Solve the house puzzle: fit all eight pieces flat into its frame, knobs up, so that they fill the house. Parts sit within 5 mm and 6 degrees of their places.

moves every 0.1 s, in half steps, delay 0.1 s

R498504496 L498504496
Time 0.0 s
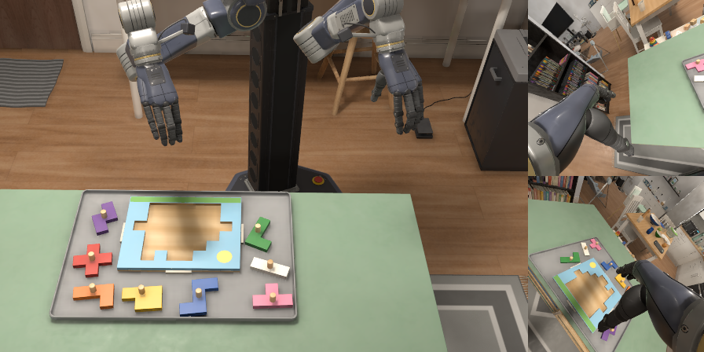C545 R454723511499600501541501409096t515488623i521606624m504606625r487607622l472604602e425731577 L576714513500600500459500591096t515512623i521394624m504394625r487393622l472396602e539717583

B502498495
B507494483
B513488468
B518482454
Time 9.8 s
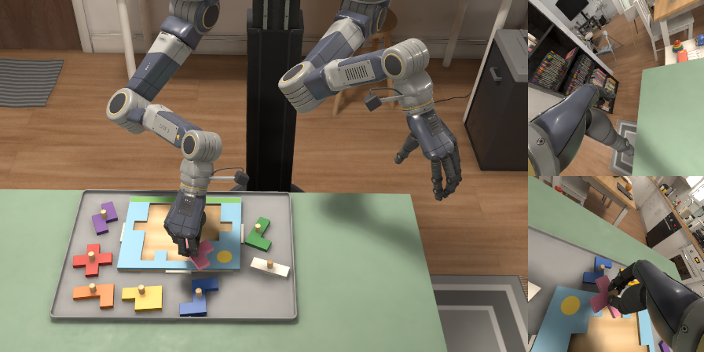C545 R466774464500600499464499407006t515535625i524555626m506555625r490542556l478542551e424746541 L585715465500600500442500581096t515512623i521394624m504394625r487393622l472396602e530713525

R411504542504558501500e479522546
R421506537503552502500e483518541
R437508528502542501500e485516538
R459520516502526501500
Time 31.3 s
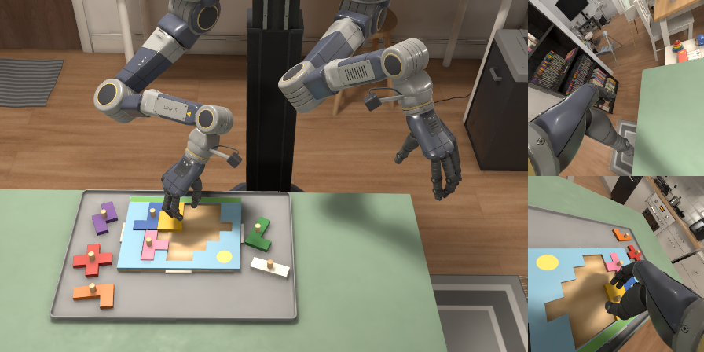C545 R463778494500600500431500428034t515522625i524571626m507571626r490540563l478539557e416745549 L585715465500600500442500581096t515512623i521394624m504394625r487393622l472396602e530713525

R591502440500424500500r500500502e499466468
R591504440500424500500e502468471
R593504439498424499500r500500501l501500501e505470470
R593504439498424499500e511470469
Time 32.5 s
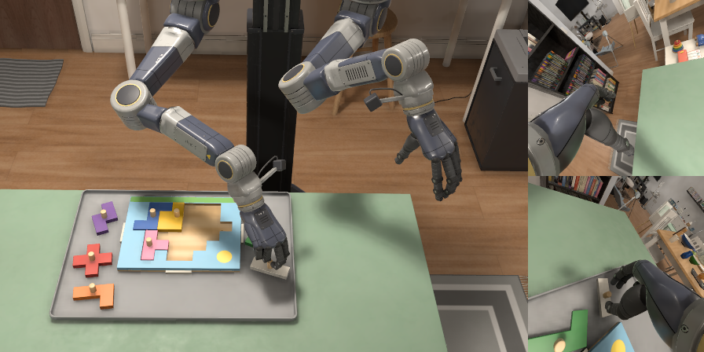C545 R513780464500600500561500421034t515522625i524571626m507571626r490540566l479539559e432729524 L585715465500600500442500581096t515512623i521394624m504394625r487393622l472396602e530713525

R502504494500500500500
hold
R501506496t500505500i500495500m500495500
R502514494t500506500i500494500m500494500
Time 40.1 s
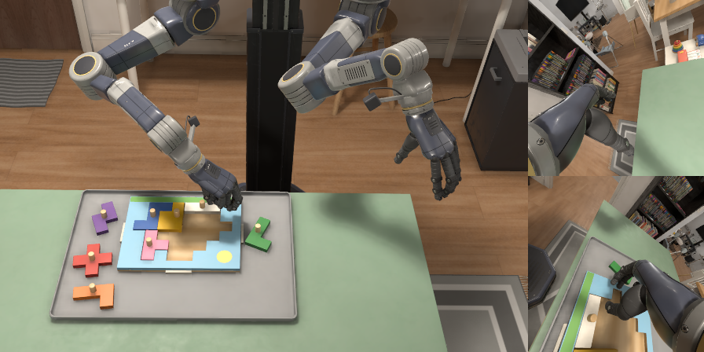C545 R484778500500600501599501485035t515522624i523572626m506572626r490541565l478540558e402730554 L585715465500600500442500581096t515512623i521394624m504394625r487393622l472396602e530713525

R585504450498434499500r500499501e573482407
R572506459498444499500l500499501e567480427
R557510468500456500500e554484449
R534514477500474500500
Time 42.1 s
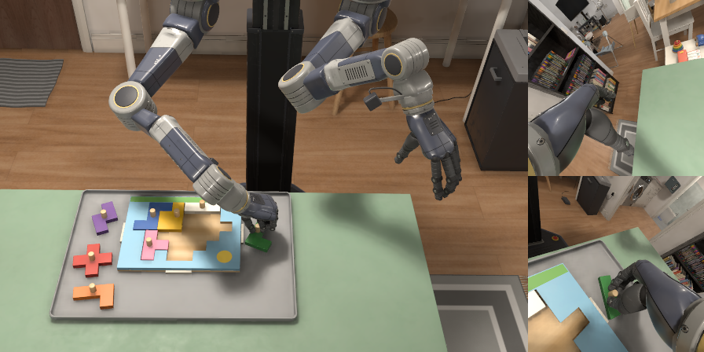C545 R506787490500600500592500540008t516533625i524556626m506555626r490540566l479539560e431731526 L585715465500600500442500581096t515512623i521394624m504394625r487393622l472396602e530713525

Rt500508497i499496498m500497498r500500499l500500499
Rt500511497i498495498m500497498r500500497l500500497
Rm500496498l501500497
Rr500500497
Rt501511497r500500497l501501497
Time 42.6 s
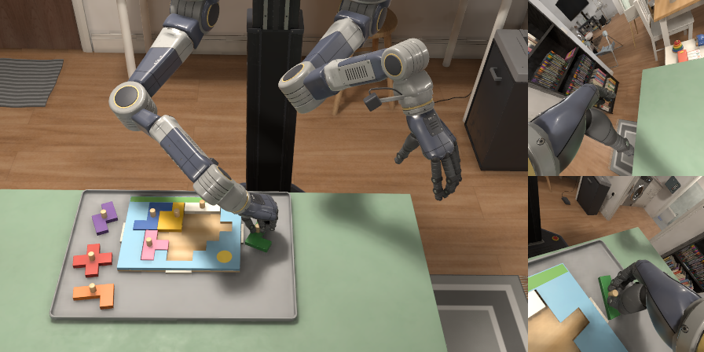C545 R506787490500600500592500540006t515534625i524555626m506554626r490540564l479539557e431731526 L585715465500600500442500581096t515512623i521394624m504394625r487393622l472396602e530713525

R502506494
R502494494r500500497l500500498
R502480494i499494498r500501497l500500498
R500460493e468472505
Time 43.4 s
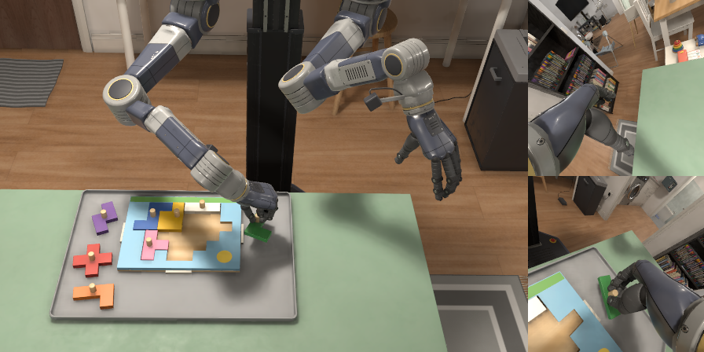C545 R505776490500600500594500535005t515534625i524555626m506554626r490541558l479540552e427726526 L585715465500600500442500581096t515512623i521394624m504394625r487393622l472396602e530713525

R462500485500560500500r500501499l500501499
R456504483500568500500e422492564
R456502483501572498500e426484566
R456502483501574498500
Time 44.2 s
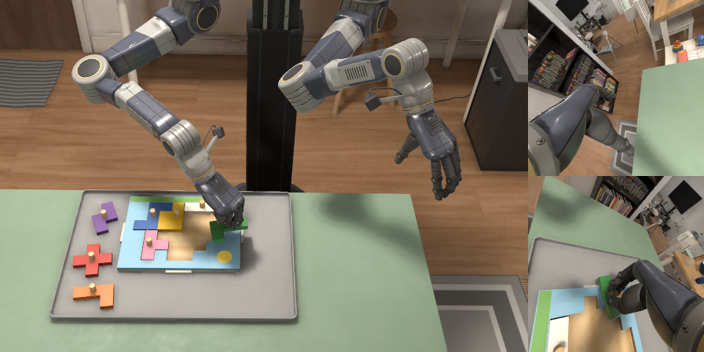C545 R486775485500600500580500440005t515534625i524555626m506554626r490542556l478542551e406724544 L585715465500600500442500581096t515512623i521394624m504394625r487393622l472396602e530713525

R456502483500574500500e478508538
R454502482500576500500e486512529
R454502482502576501500
R454502482502576501500
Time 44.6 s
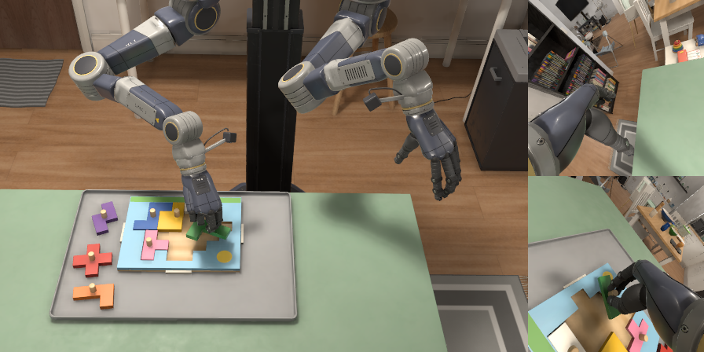C545 R476775482500600500534500406005t515534625i524555626m506554626r490542556l478542551e404727549 L585715465500600500442500581096t515512623i521394624m504394625r487393622l472396602e530713525

R454504482502576501500
R452504483502576501500e512516496
R454504482502576501500e512510489
R460506484501570503500e517510485
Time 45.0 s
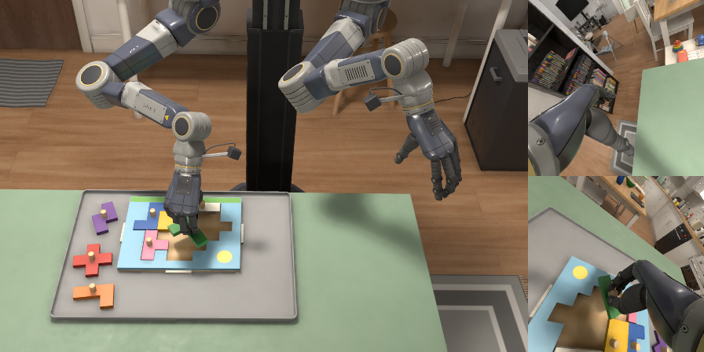C545 R465775479501600500477500403005t515534625i524555626m506554626r490542556l478542551e408732547 L585715465500600500442500581096t515512623i521394624m504394625r487393622l472396602e530713525

R465508487501558503500t502510497r499501499e515510488
R475516491502540501500
R487528494502524501500
R496530495502512501500
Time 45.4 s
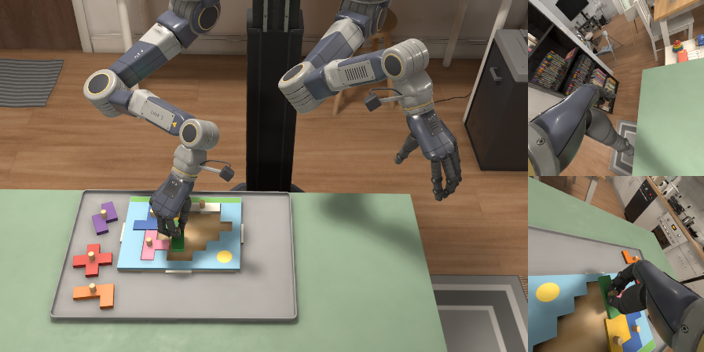C545 R457776477501600499438500422005t516534625i525555626m506554626r490543556l478542550e413735543 L585715465500600500442500581096t515512623i521394624m504394625r487393622l472396602e530713525

R501526496
hold
R502508497
hold
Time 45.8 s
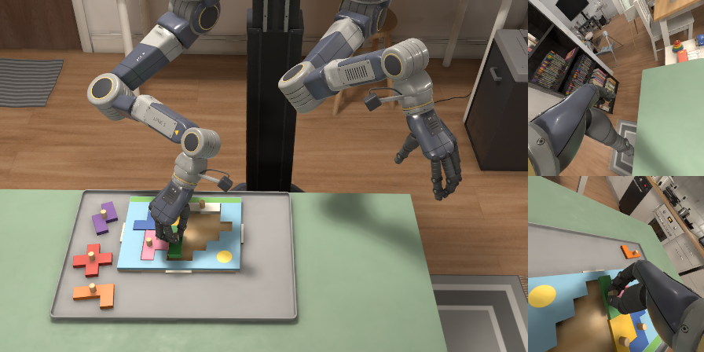C545 R457781477500600500434500425005t516534625i525555626m506554626r490543556l478542550e414737543 L585715465500600500442500581096t515512623i521394624m504394625r487393622l472396602e530713525

hold
R501506498
R498508499502502501500i498493497
R498510499
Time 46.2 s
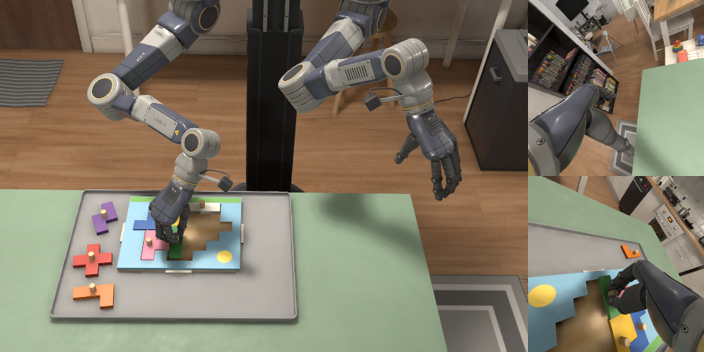C545 R457781477500600500434500425005t516534625i525555626m506554626r490543556l478542550e414737543 L585715465500600500442500581096t515512623i521394624m504394625r487393622l472396602e530713525

R501510498
R502510497
R502512494
R502514494500500500500
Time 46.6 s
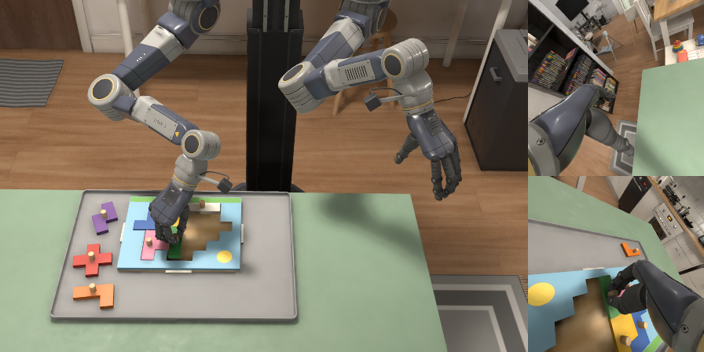C545 R456782477500600500433500426005t516534625i524555626m506554626r490543556l478542550e414738543 L585715465500600500442500581096t515512623i521394624m504394625r487393622l472396602e530713525

R502514497
R499512497
R498510496
R496508495
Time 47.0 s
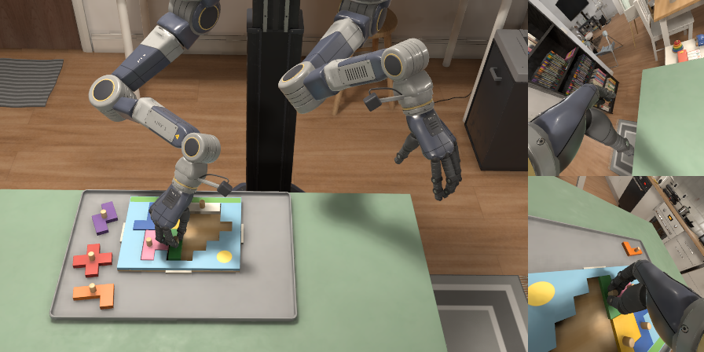C545 R456785477500600500433500426005t516534625i524555626m506554626r490543556l478542550e415739544 L585715465500600500442500581096t515512623i521394624m504394625r487393622l472396602e530713525

R495506497
hold
R501506496e483494515
hold
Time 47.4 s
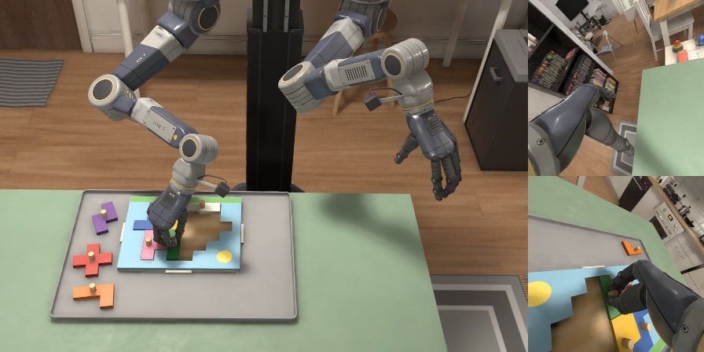C545 R455785477500600500433500426005t516534625i524555626m506554626r490543556l478542550e414739545 L585715465500600500442500581096t515512623i521394624m504394625r487393622l472396602e530713525

hold
Rt502508498i498495499m500497499
R501502496t501503499i499498499m500499499
Rt500499500i500501500m500501500
Rt500498500i500502500m500502500
Rt500497500i500503500m500504500
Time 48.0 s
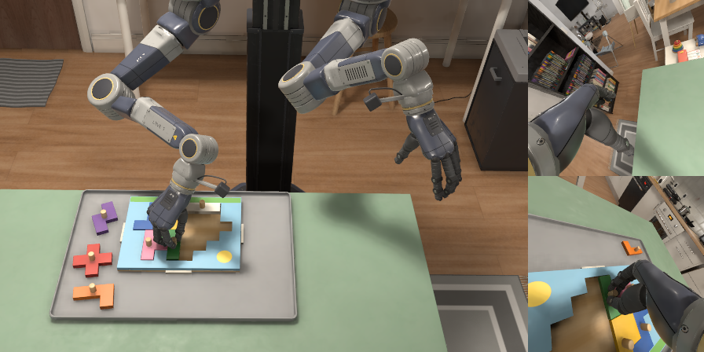C545 R455785477500600500433500426007t516533625i524555626m506555625r490543556l478542550e414738544 L585715465500600500442500581096t515512623i521394624m504394625r487393622l472396602e530713525

R502502497t500496500i500504500m500505500
R502492497t500490500i500513500m500513500r500498504l500499503
R501480496i500513500m500513500r500499503
R495472490500496500500t499494500r500498507l501498506
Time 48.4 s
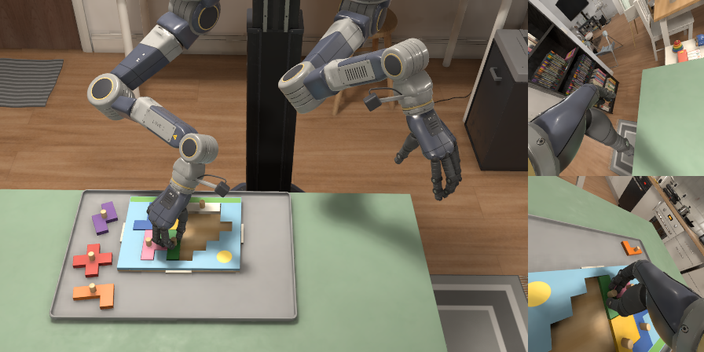C545 R455784477500600500433500426019t516528625i524562626m506562626r490542556l478541551e414738544 L585715465500600500442500581096t515512623i521394624m504394625r487393622l472396602e530713525

R486472481500492500500r500499504l501499503
R467484469500486500500
R450496456500478500500r500500502l500500502e460476536
R437504442500472500500e458474539
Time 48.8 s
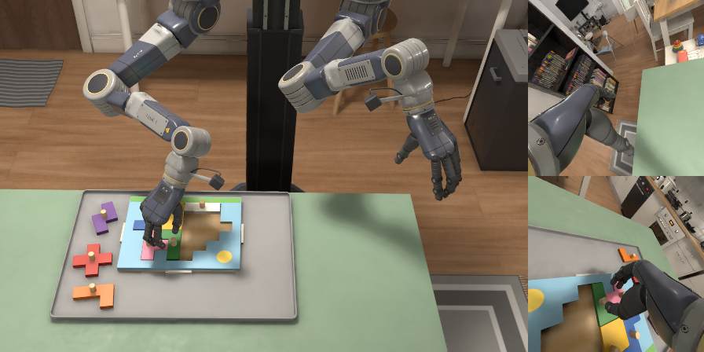C545 R451778474500600500438500422035t515522625i524571626m506571625r490541562l478540556e411735545 L585715465500600500442500581096t515512623i521394624m504394625r487393622l472396602e530713525

R426504435500468500500r500500502e459474540
R422504433500466500500r500500502l501500502e463476538
R420504432500464500500e469476530
R422504430500464500500r500500502e476478522
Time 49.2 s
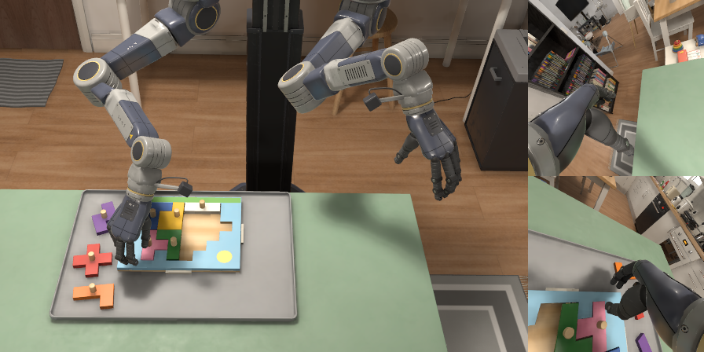C545 R435778461500600501458501409035t515522625i524571626m506571625r490540565l478539558e406729548 L585715465500600500442500581096t515512623i521394624m504394625r487393622l472396602e530713525

R425504432498466499500e481478514
R436504441497472501500e486486510
R448508452499478502500e492494509
R467514467500486500500e491500513
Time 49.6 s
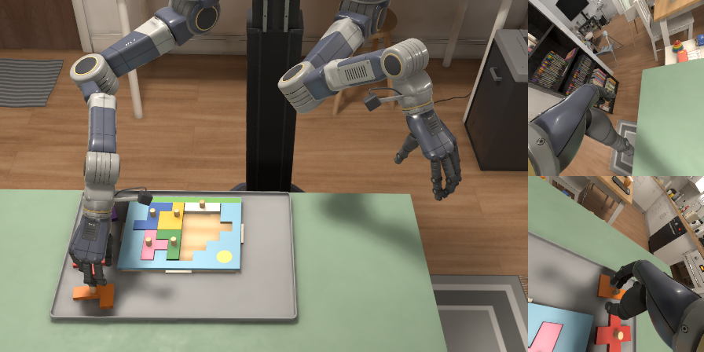C545 R419779448500600501482501402035t515522625i524571626m506571625r490540566l479539559e406725545 L585715465500600500442500581096t515512623i521394624m504394625r487393622l472396602e530713525

R483518479498494499500e485502523
R493514488
R498506492499498502500
hold
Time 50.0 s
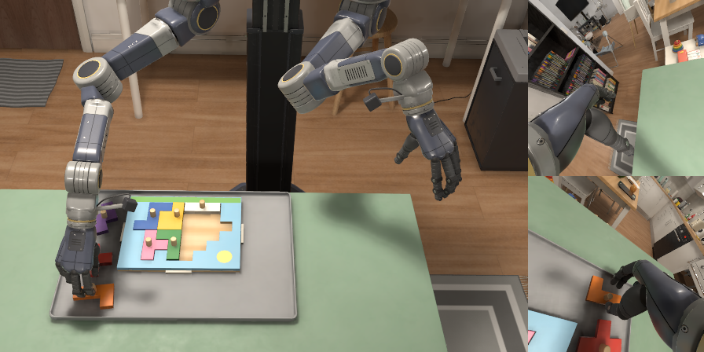C545 R414781444500600500488500401035t515522625i524571626m506571625r490540566l479539559e408726543 L585715465500600500442500581096t515512623i521394624m504394625r487393622l472396602e530713525

hold
R496512495t500506500i499494500m500495500
R495520497t500507500i499493500
R496524495t500507500i500493500m500494500
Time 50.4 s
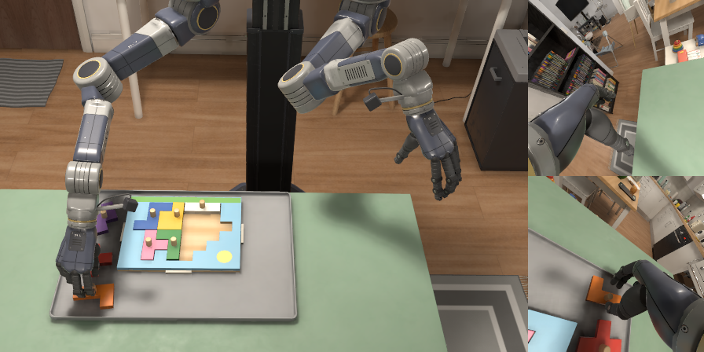C545 R414781444500600500489500401033t515523625i524570626m506570626r490540566l479539559e408726543 L585715465500600500442500581096t515512623i521394624m504394625r487393622l472396602e530713525

R497526493t500506500i500493500m500494500
R498526492t500506500i500493500m500494500
R498522492t500506499i500493499m500494499
Rt500506499i500492499m500494499
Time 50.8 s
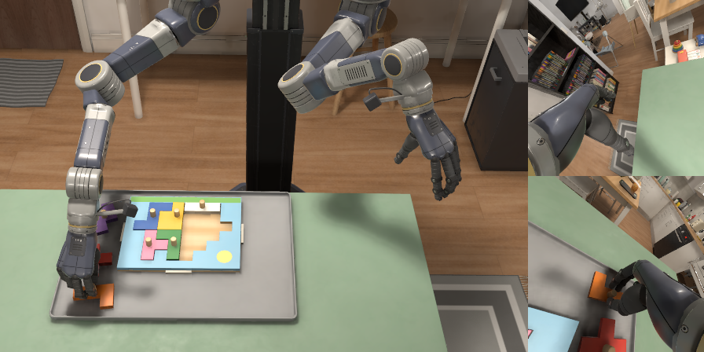C545 R414786444500600500489500401015t515531625i524560626m506562626r490540566l479539559e409728543 L585715465500600500442500581096t515512623i521394624m504394625r487393622l472396602e530713525

Rt500501500i500498500m500495500
Rm500496500
Ri499499499m500496500
Rt500505499i499496499m500499500
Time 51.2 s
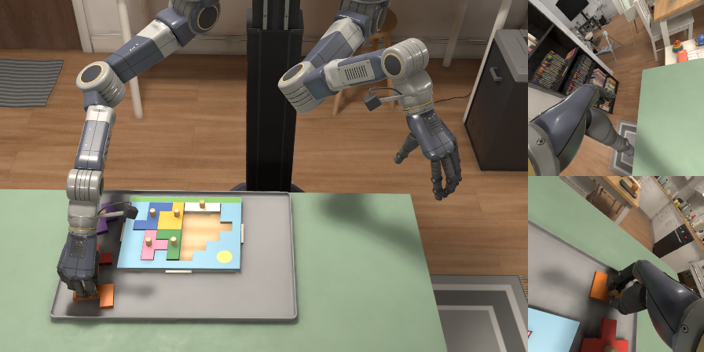C545 R414787444500600499489499401009t515532625i524558626m506556625r490540566l479539559e409729543 L585715465500600500442500581096t515512623i521394624m504394625r487393622l472396602e530713525

Rt501509497i499493498m500498499r500500498l500500499
Rt501511497r500500497l500500497
Ri499492497m500497498
Rr500500497l501501497
R500506493r500500497
R500504493l501501498
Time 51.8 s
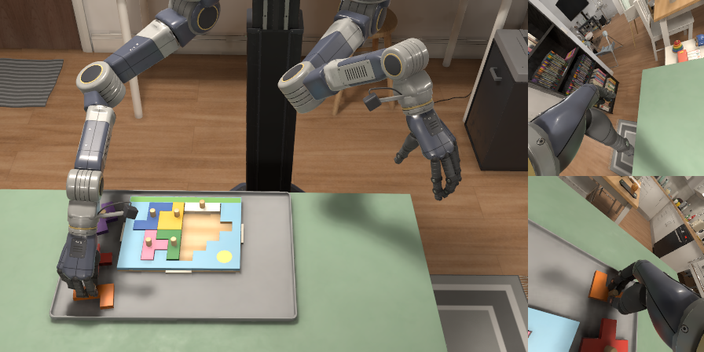C545 R413787444500600499489499401007t515534625i525557626m507555624r490540562l479540556e409729543 L585715465500600500442500581096t515512623i521394624m504394625r487393622l472396602e530713525

R500494493m499499500r500500497l500500498
R500480493
R500460493t501510497r500501497l500500498
R501448496m500497499r500501497l500501498e462470533
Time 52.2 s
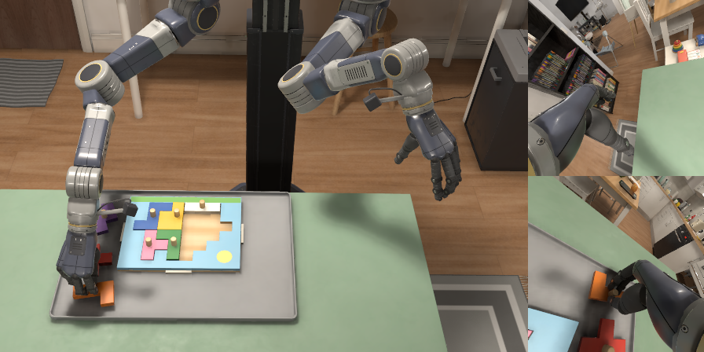C545 R414784444500600500489500401007t515534625i525558626m506555625r490540559l479540554e409728543 L585715465500600500442500581096t515512623i521394624m504394625r487393622l472396602e530713525

R509458504500492500500
R522476517503480499500
R540490533503466499500m500498499r500501499l500501499
R556498546500454500500
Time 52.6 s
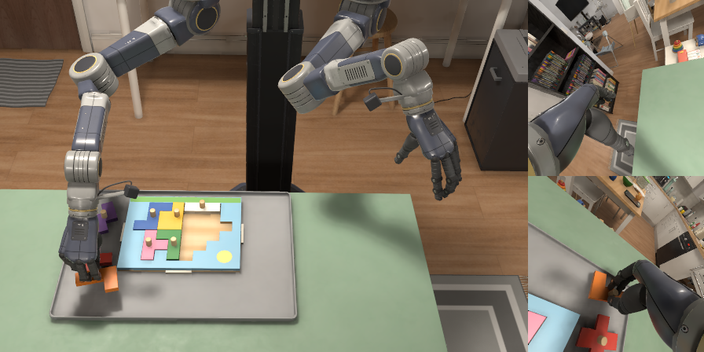C545 R417775448500600500499500400007t515534625i525558626m506554625r490541557l478541552e405724545 L585715465500600500442500581096t515512623i521394624m504394625r487393622l472396602e530713525

R566502557500446500500e465514573
R572502561501440498500e470512569
R576504564501438498500e476514563
R576504564501438498500e482516557
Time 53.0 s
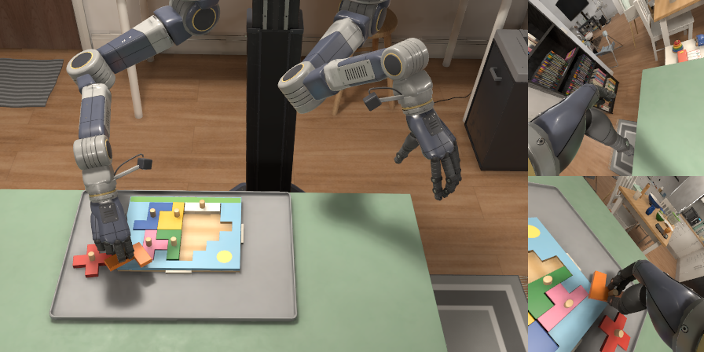C545 R432775462500600500541500409007t515534625i525558626m506554625r490542556l478542551e401728554 L585715465500600500442500581096t515512623i521394624m504394625r487393622l472396602e530713525

R576504564501438498500e486512548
R576502564501438498500e487510542
R574502565503438499500e490508534
R573504564503438499500e493506526
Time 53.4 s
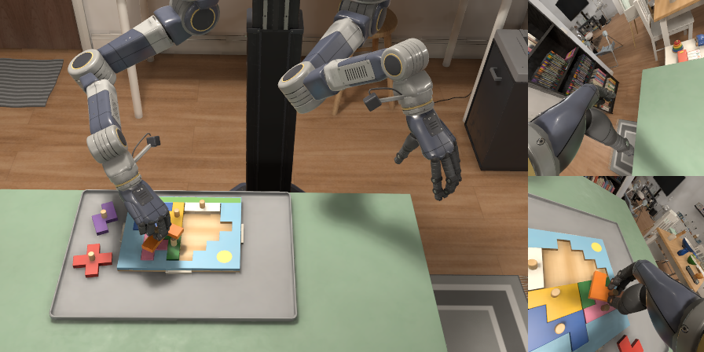C545 R449775478500600500578500437007t515534625i525558626m506554625r490542556l478542551e400731559 L585715465500600500442500581096t515512623i521394624m504394625r487393622l472396602e530713525

R567504555501446498500e493504522
R554506545501456498500
R536518528502470501500
R522528514502482501500
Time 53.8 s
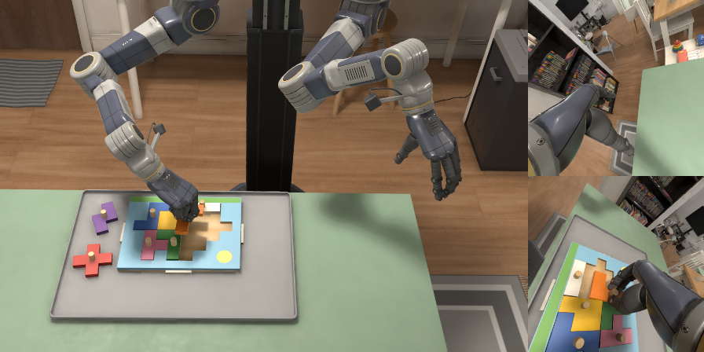C545 R461776490500600500595500470007t515534625i525558626m506554625r490542556l478542551e401732558 L585715465500600500442500581096t515512623i521394624m504394625r487393622l472396602e530713525

R512528503501492498500
R504522498501498498500
R499514494
hold
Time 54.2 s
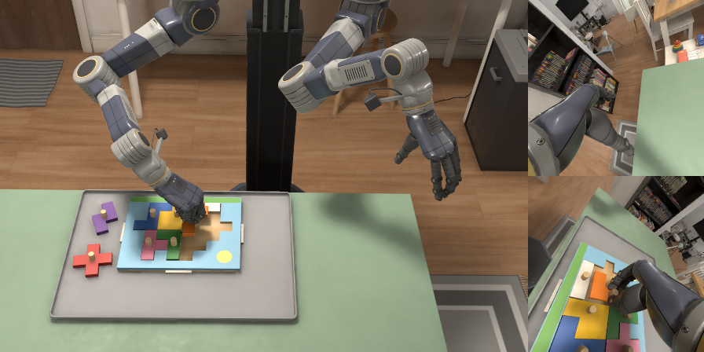C545 R463780492500600500597500476007t515534625i525558626m506554625r490542556l478542551e403735558 L585715465500600500442500581096t515512623i521394624m504394625r487393622l472396602e530713525

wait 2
R502504494500502500500
R502508494500504500500
R502508497
R502508497
